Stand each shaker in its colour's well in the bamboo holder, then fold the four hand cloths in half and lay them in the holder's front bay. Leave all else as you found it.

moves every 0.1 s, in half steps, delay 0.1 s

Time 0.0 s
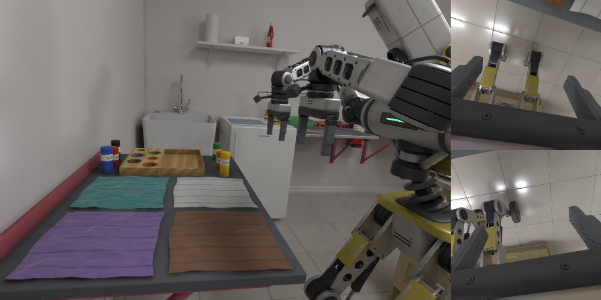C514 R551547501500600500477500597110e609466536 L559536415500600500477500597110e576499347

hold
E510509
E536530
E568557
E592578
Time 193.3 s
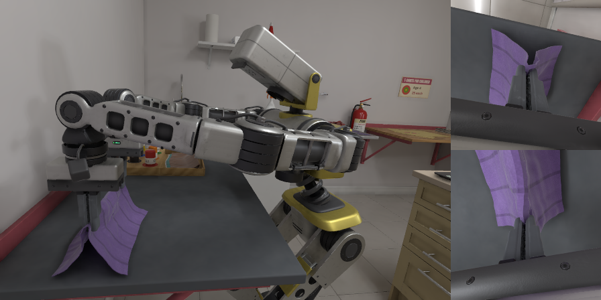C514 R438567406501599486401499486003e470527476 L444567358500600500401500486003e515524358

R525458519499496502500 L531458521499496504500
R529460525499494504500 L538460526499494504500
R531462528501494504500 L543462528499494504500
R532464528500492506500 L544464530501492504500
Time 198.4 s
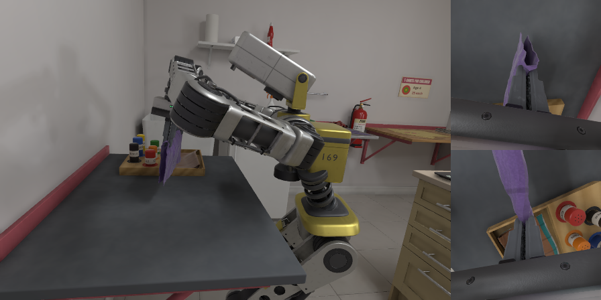C514 R461546483483597486402482499003e494520553 L461546434483598499402483499003e491511367

R489500533 L493500535
R486500545500496504500 L492500547500498504500
R481500560500496504500 L489500559501496506500
R478500568499496506500 L488500567499494506500
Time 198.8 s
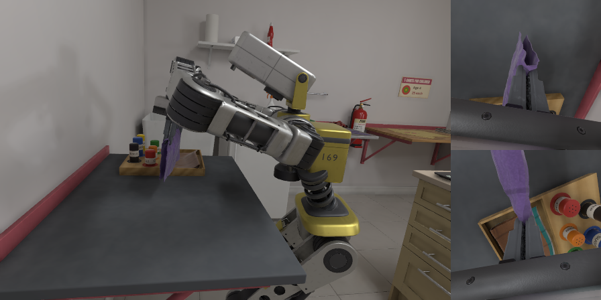C514 R458546491481597486402480497003e497521557 L460546442480598499402480498003e488509373

R476500570499494506500 L486500571499494506500
R478500570501494506500 L486500571501496506500
R478500568501496506500 L484500570501496506500
R478500570501496506500 L486500569501494506500
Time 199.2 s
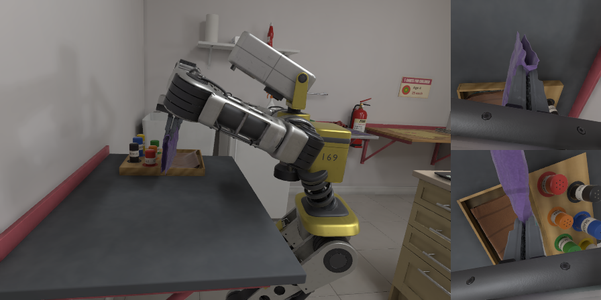C514 R453546506477596484403476494003e503524566 L456546457476597498403476494003e483507387

R476500570501494506500 L486500569501494506500
R478500570501494506500e528504528 L486498569501496506500
R478500568500496504500e528502526 L486500569501496506500
R478500568501496506500 L486500569501496506500
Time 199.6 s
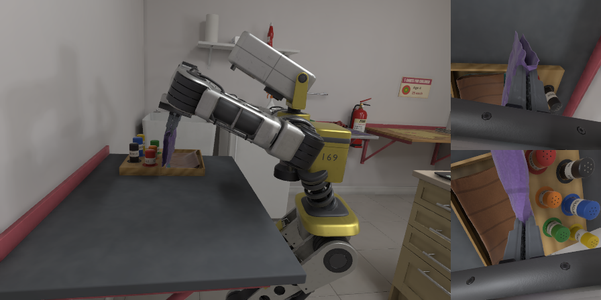C514 R448546523474595483405472489003e511526574 L453546474472596497405472490003e480505406

R478502566501496506500 L486502567501496506500
R477504564499496506500 L485502564501496506500
R477504558499496506500 L485504560499496508500
R479504556501496506500 L485506556499496508500
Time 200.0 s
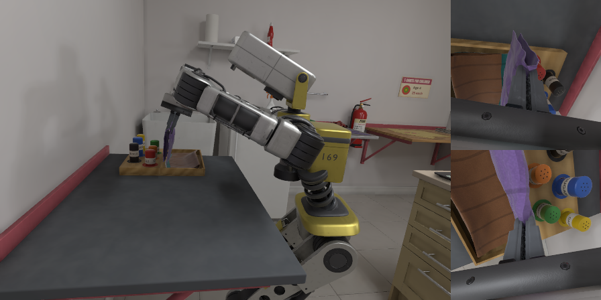C514 R443546537470594481406468487003e515528578 L450546488468595495406468487003e482505421

R480506552501498508500 L484506552501496508500
R480510548499498508500 L484508548501498506500
R481512538499498506500 L485512539499498506500
R484514529500498504500 L486514529499500506500
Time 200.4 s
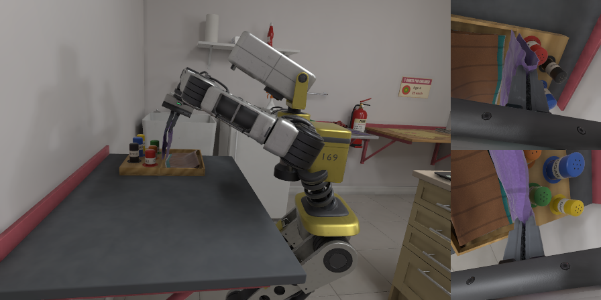C514 R439548546467592480408463485003e517529580 L447548498464593494408464485003e484506430

R488516519500500504500 L490516519501500506500
R491518511500500504500 L491520511500500504500
R492518505498500504500 L493520507
R494518503498500504500 L494516503500500502500
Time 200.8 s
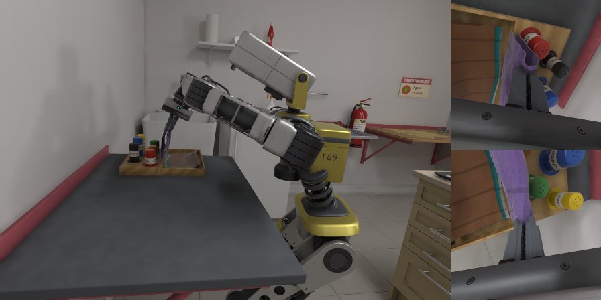C514 R436551550464591480409461484003e519531581 L445552501461592494409461485003e485508435

R496512502 L496512502500500504500
R498506500 L498508500
R500504500
hold
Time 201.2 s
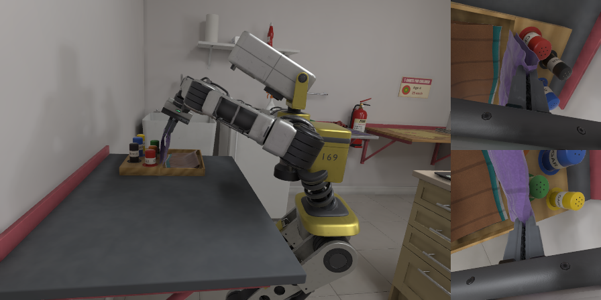C514 R436554550463590479410459485003e519533581 L444554502460591494410459485003e485509436

hold
hold
L500500500
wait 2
R502502500 L502502502
R506506501500500502500 L506506501
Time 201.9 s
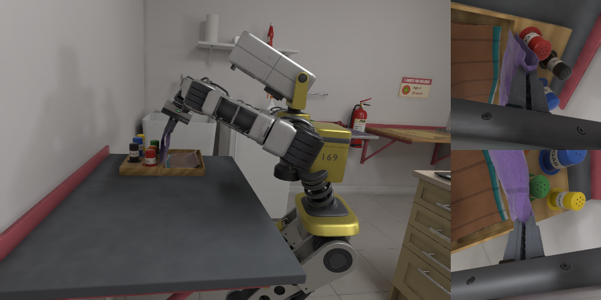C514 R436554550463591480410459485003e520533581 L444554502460591494410459485003e485509436

R508510501 L510510501498500502500
R510512501500500502500 L510514501
R512514503498500504500 L512516501500500504500
R514516503498500504500 L514518503500500504500
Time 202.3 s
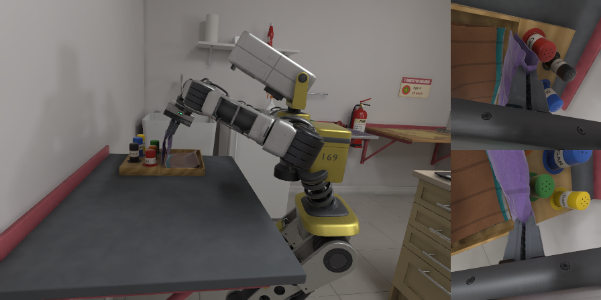C514 R438557550461590479411457485003e523534583 L446557502458591493411458485003e484510435

R516518503498500504500 L514518503498500504500
R514518503500500504500 L514518503498500504500
R516520503500500504500 L516518503500500504500
R516518503499500506500 L518518502501500506500
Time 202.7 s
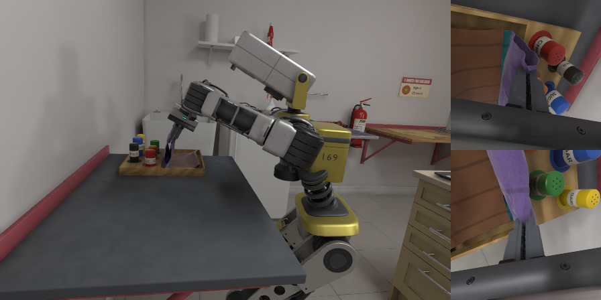C514 R441561551458588479412455485003e528536586 L450561503455589493412455485003e484511435

R518518504499500506500 L518518502499500506500
R518518504499500506500 L518518502499500506500
R520518502499500506500 L520518502499500506500
R520518502499500506500 L520518504499500506500
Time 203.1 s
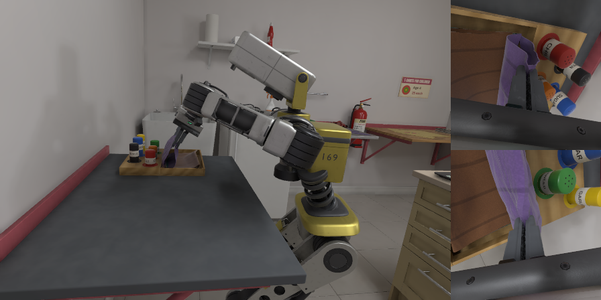C514 R446565551454586478414450486003e536537589 L454565503451587492414451486003e484511436

R520518504499500506500 L520518504499500506500
R520518504499500506500 L520518504499500506500
R520516504499500506500 L520516504499500506500
R518516504499500506500 L518514502499500508500
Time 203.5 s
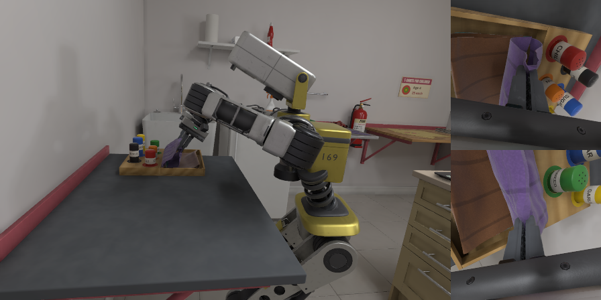C514 R449568552450584477417447486003e541537590 L458568504447585491416447486003e485512437

R518516502499500508500 L518514502499500506500
R518514502499500508500 L520514502499500506500
R518512504499500506500 L520514504499500506500
R518514504501498506500 L518514502499500506500
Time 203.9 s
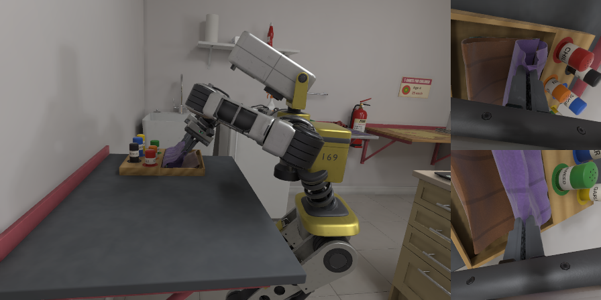C514 R453571553446581477420442487003e549537592 L462571505443582491419442487003e485512439

R518514502501500506500 L518514502499500506500
R518512502499500506500 L518512502499500506500
R516510503 L516510503499500506500
R512508503498500504500 L510508503
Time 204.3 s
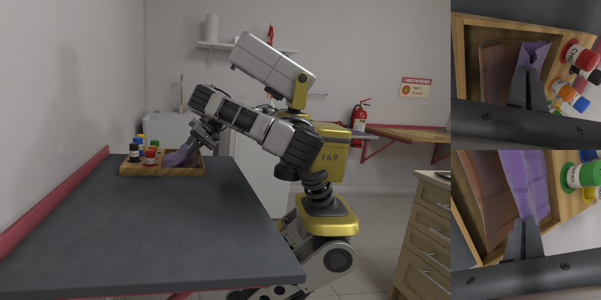C514 R457574554442578476422438487003e556535592 L466574505439579490422439487003e487512442

R508506501 L508506501500500502500
R506502499500500502500
R502500500
L500500500
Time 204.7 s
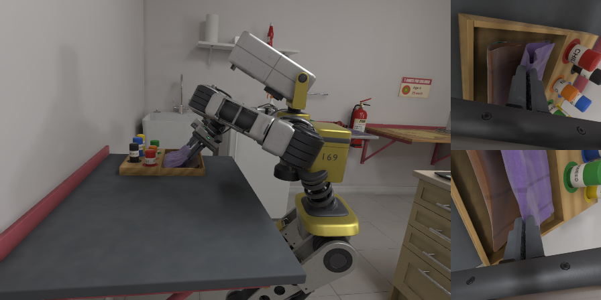C514 R459575554441577476423437487003e559534592 L467575505438578490423437487003e487513443

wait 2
R500502500 L502502500500500502500
R502504502 L502504502
R506506501500500502500 L504504502
R508506501 L506506501500498502500
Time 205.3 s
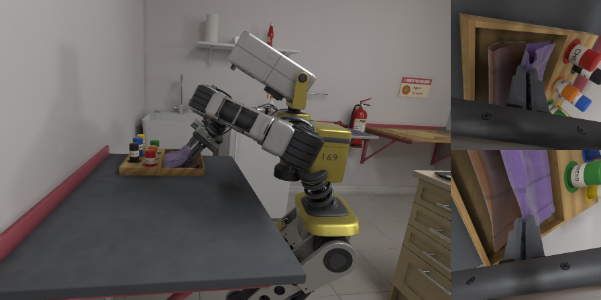C514 R459575554441577476423437487003e560534592 L468575506438577490424437487003e487513443

R506504499500500502500 L506506499
R504504500 L504504500498500502500
hold
hold
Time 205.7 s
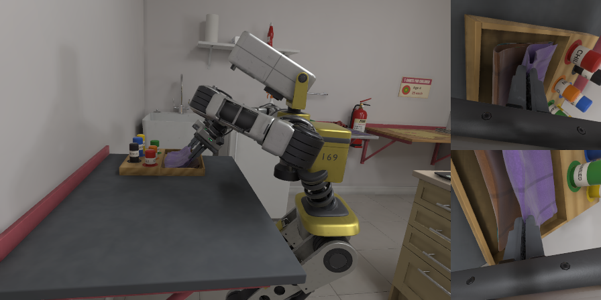C514 R460576554440576476424436487003e561533592 L469576506437577489425436487003e488513444

hold
hold
R500500502500500502508 L500500502500500500508
hold
R500500500
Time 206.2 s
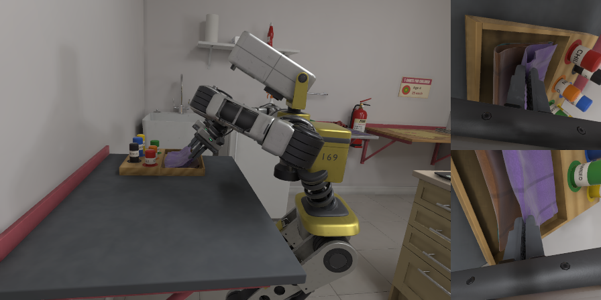C514 R460576554439576476425436487007e561533592 L469576506436576489425436487011e488513444

hold
R500500500500500500512 L500500500500500500511
R500500500
hold
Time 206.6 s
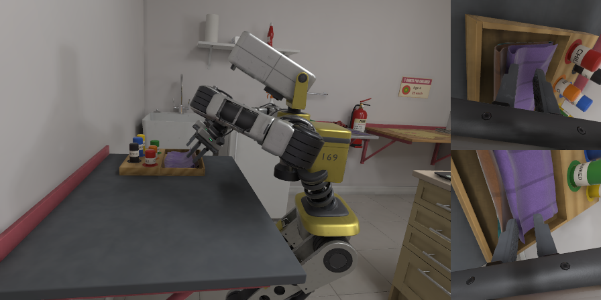C514 R460576554439576476425435487023e562533592 L469576506436576489425436487022e488513445

hold
R500498500500500498500 L502498500
R504494500 L504496500502500498500
R508490501500500498500 L508490501
R512484503500500496500 L512484501500500496500
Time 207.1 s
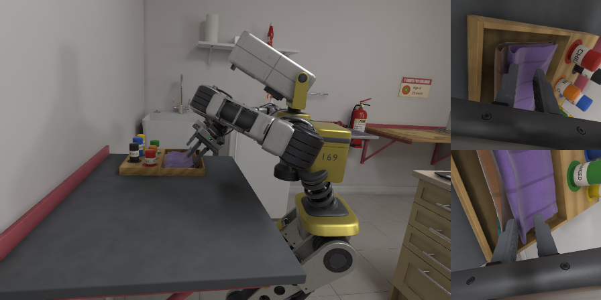C514 R461576554440576476424436487023e562533592 L469576506437577490424436487022e488513444

R516482503500500496500 L516480503500500496500
R516480503502500496500 L516480503501500494500
R514476503501500492503 L514476503501500492503
R510472501503500486500 L512472501503500486500
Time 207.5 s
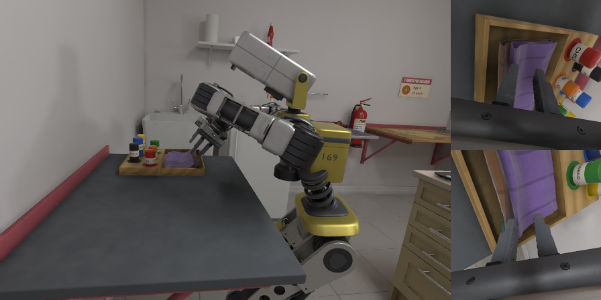C514 R464571555442578477422439487023e564532592 L473572506440579490422439487024e488511444

R508468501504500478504 L508468501504500478505
R506462499504500472500 L506462501506500471500
R506460497505500467507 L506460499505500467506
R505460494505500465500 L503458494505500467500
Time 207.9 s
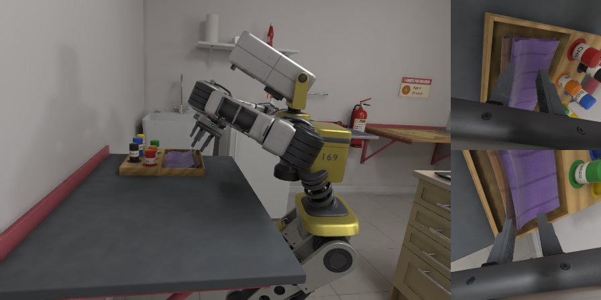C514 R466564555457588479413454485037e557534592 L475564507455589493412454485036e487510440

R503460488505500465509e415496487 L501460486505500467510e491500485
R500458482505500467500 L500460480505500467500e487498469
R500462480506500471504 L500464480506500471504e489494471
R500472482504500476500 L501472484504500478500e492498479
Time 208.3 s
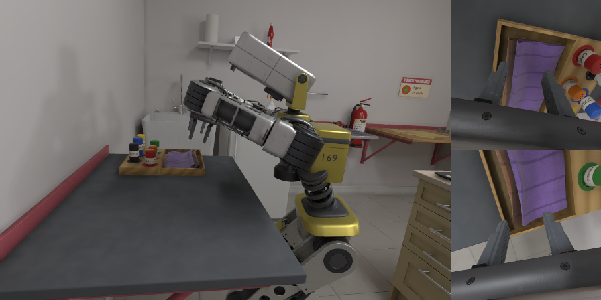C514 R466555552479596482404477484050e539533590 L475555504478597496404477484050e485509435

R501484490505500486500 L501482490503500486500
R502492496501500494500
hold
hold
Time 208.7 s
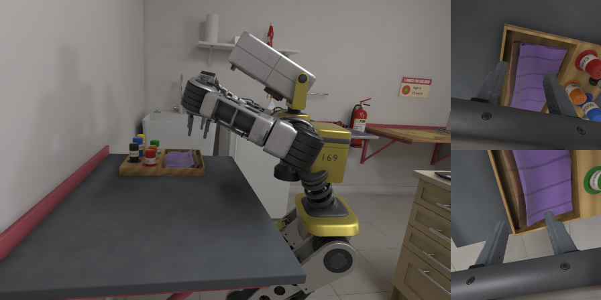C514 R467552550489598484402486484050e530531587 L475552502486599498402486483050e483509431

hold
R504500500 L501500490
R508498499500500500510 L502498478498500500510
R514496495 L505496459
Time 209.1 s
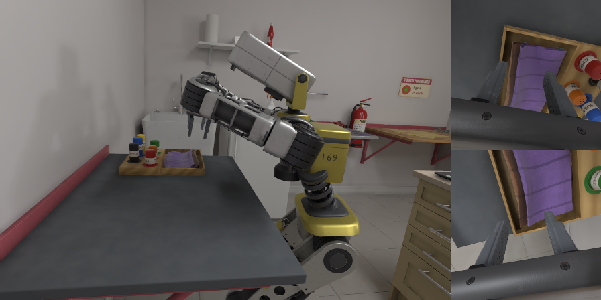C514 R467552550489598484402486484050e531531587 L475552500486599498402486483050e483509431

R521496492500500500510 L507494443500500500513
R527494492 L508494427
R529492491500500500510 L509492417500500500510e495478416
R531492489 L510492413e500474412
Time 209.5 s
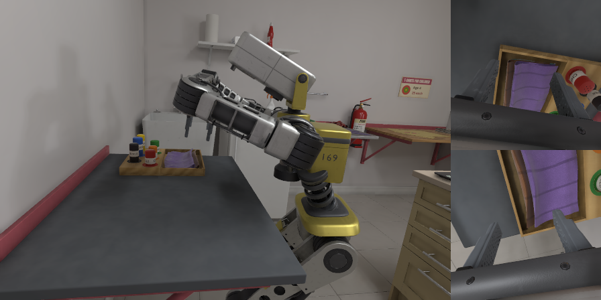C514 R473550548489598484402486484080e534531588 L477550485486599498402485484080e480507415

R533492489500500500510 L512492413500500498510e503486413
R531492489 L511494415
R531492489500500500510 L509492415498500498510
R531490489 L510492413498500500500
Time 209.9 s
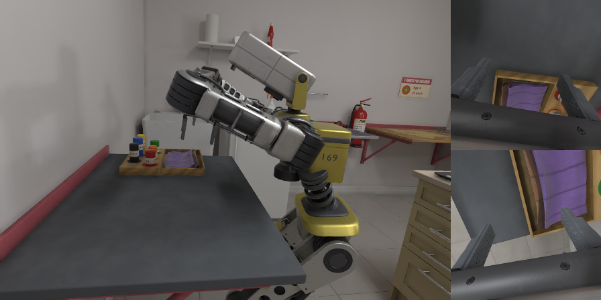C514 R479549546488598484402486484100e537531589 L479549469486599498402486484100e481505400

R531492489500500500510 L511492415500500500510
R527494492 L509492423
R523494492 L506494435e525496438
R518496494 L504496453e526486454
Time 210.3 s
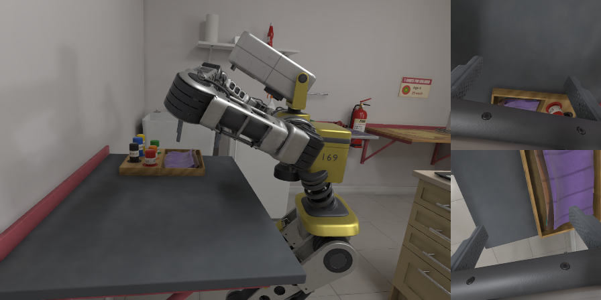C514 R485547544488598484402485484110e541530590 L481547451486599499402486484110e484507383

R512498497 L504498472e519488470
L503500486e509496487
Le504496498
R500500500
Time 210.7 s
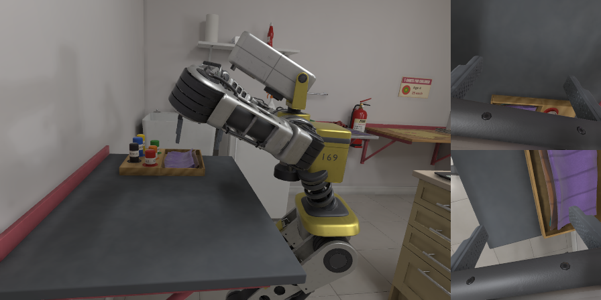C514 R487547543488598484402486484110e542530590 L482547445486599498402486484110e488505375

hold
hold
hold
hold
